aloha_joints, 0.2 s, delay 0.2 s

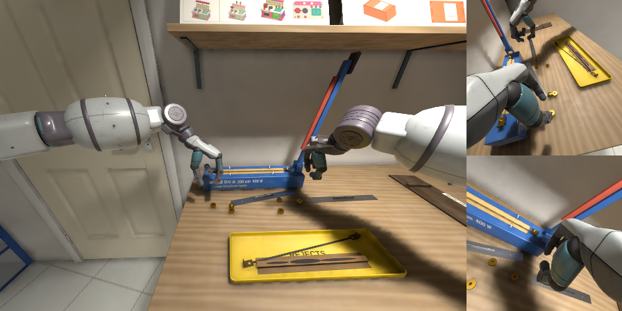R joints 135 48 -94 105 67 -66 52, 827 -145 121, 3 0 -100, 98 19 3, 6, tips 25 39 133, 26 77 135, 9 54 92. L joints -38 122 76 98 129 -66 -31, 696 222 116, -29 -6 -96, -36 93 5, 16, tips 21 -32 153, 23 -84 154, 8 -54 93. Torso joints 286. Base. Head 14 26. Camera 265 22 446, 87 22 -44, 24 -97 0
[-0.671, 2.124, 1.320, 1.719, 2.259, -1.155, -0.541, 0.14, 0.021, -0.032, 0.153, 0.023, -0.084, 0.154, 0.008, -0.054, 0.093, 2.363, 0.829, -1.645, 1.835, 1.164, -1.144, 0.916, 0.05, 0.025, 0.039, 0.133, 0.026, 0.077, 0.135, 0.009, 0.054, 0.092, 0.286, 0.000, 0.000, 0.000, 0.243, 0.452]

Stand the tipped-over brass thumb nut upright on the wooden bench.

[-0.772, 2.269, 1.356, 1.560, 2.386, -1.289, -0.768, 0.14, 0.021, -0.032, 0.153, 0.022, -0.084, 0.154, 0.008, -0.054, 0.093, 2.351, 0.947, -1.640, 1.768, 1.213, -1.067, 0.745, 0.05, 0.025, 0.040, 0.133, 0.026, 0.077, 0.135, 0.009, 0.054, 0.092, 0.285, 0.000, 0.000, 0.000, 0.243, 0.454]
